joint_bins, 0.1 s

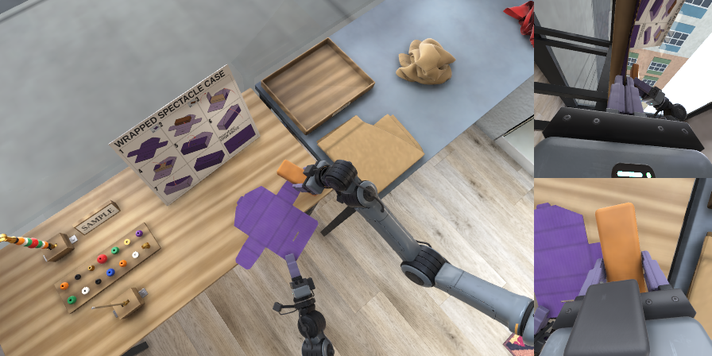R joints 47 3 10 69 -7 -88 -5, 740 -320 890, 47 1 -88, 3 -100 0, 61. L joints 45 18 -85 76 29 -8 -38, 637 -86 820, 78 -63 0, 0 0 100, 5. Torso joints 311. Base. Camera 657 19 1872, 18 -27 -95, -83 -55 0

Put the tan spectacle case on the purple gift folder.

128 123 134 129 120 126 119 140 132 135 127 128 120 144 134 0 128 128 128 128
